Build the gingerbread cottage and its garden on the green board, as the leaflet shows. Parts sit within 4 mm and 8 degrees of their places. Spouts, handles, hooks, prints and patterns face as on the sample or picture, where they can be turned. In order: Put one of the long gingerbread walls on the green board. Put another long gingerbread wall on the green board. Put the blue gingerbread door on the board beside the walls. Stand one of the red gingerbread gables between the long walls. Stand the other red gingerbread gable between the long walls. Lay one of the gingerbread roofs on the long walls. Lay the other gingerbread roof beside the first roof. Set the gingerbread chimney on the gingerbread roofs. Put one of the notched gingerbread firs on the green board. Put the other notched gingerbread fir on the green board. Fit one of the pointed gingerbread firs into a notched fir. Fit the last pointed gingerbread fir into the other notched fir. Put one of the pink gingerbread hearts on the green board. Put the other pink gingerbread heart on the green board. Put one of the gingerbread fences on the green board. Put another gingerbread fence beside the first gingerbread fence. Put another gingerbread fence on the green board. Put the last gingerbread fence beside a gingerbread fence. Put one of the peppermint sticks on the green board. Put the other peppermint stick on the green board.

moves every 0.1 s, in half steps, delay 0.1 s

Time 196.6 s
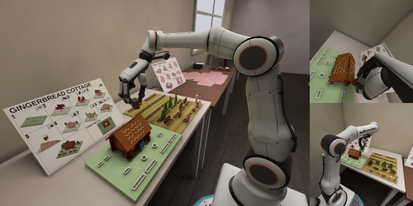C527 R471573396498600499420498440022t521546676i533589677m509589678r485560580l469559572e569519349

R480494424496464499500
R481496428498466500500
R483498435498470500500
R488502450498478500500
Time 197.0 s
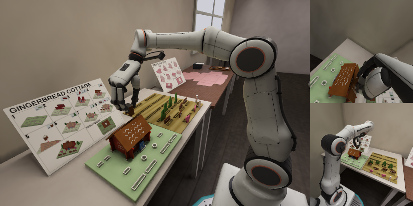C527 R466572380498600498438498421022t521546676i533589677m509589678r485560580l469559572e565520348

R492506470498486500500
R497506483496492499500
R499504494
R502502498
